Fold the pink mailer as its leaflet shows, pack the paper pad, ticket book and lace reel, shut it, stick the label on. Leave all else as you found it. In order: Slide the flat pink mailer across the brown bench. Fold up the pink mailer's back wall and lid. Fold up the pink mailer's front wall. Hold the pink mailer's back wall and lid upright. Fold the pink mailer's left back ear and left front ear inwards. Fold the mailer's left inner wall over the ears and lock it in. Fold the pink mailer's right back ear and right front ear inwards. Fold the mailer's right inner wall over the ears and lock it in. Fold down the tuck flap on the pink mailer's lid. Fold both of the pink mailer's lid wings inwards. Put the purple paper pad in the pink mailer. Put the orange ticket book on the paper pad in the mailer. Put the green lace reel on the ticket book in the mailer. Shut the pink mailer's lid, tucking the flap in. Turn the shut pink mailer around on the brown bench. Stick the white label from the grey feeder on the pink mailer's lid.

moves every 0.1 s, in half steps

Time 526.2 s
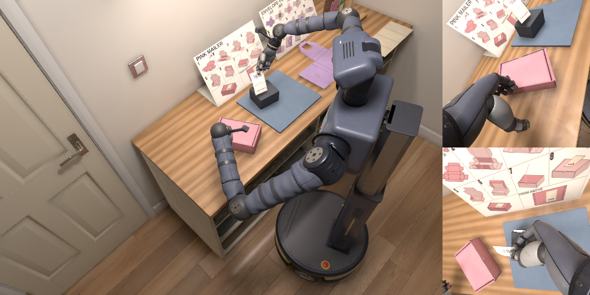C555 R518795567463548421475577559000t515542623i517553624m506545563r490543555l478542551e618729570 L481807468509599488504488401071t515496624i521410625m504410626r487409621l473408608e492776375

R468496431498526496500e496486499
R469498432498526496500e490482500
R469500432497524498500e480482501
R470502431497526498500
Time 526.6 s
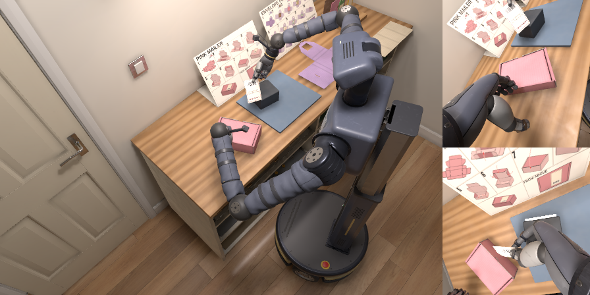C555 R511794552450548428488578561000t515542623i517553624m506545563r490543555l478542551e615726570 L481807468509599488504488401071t515496624i521410625m504410626r487409621l473408608e492776375

R469504429498526496500
R469506432496526495500t503506498i500495498
R469508432496526495500e454500500
R469508432497526498500e446508497
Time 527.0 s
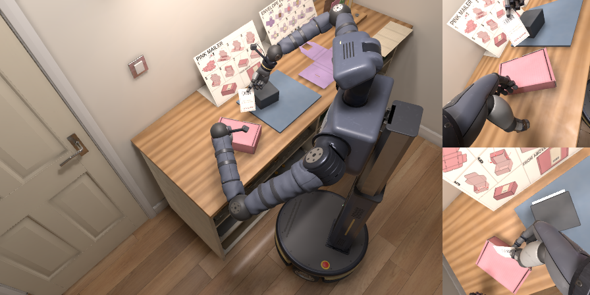C555 R504796538438549438501579561000t515542623i517553624m506545563r490543555l478542551e606724570 L481807468509599488504488401071t515496624i521410625m504410626r487409621l473408608e492776375

R469510432497526498500e440508495
R470510435497524498500e443524494
R476508447498518496500e460546494 Le500500500
R483506461498514496500e479570495
